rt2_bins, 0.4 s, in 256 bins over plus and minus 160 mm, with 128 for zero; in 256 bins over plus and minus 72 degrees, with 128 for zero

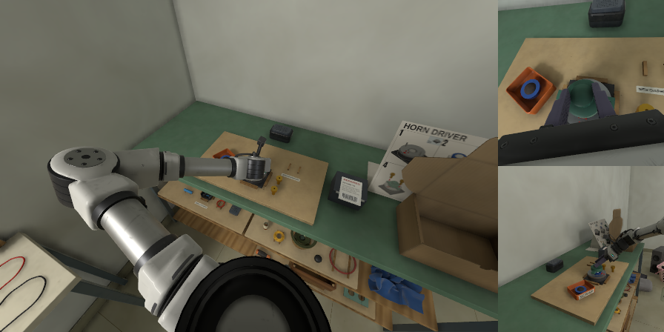R 766 2 890, 75 -3 -66, -4 -100 -1, 37. Base. Camera 249 4 1433, 67 3 -74, 5 -100 0

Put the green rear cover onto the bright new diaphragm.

0 127 128 120 128 128 128 184 128 128 128
